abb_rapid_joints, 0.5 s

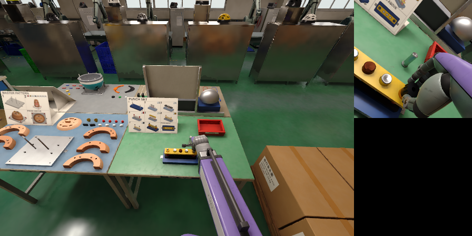R joints -17 80 21 -8 -45 13, 626 175 118, -2 -1 -100, 99 14 -2, 22, tips 16 30 121, 21 67 122, 3 67 122, -13 63 120, -28 65 108. Torso joints 706. Base. Camera 39 186 894, 74 13 -66, 17 -98 0
MoveAbsJ [-17.1,80.2,20.7,-7.7,-44.8,12.7], vmax, fine, tool0;
g_MoveTo 21.9;
Set_thumb [15.6,30.2,121.1];
Set_index [20.6,67.3,122.5];
Set_middle [3.5,67.1,122.1];
Set_ring [-12.6,62.8,119.7];
Set_little [-27.6,64.6,107.7];
Set_torso [705.9];
Set_base [0.0,0.0,0.0];

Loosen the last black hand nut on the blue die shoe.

MoveAbsJ [-6.5,81.3,84.2,35.7,-68.0,-74.5], vmax, fine, tool0;
g_MoveTo 7.5;
Set_thumb [16.3,45.9,116.1];
Set_index [20.2,57.8,120.8];
Set_middle [4.0,62.3,120.9];
Set_ring [-12.6,63.5,119.7];
Set_little [-27.6,64.4,107.7];
Set_base [0.0,0.1,0.0];
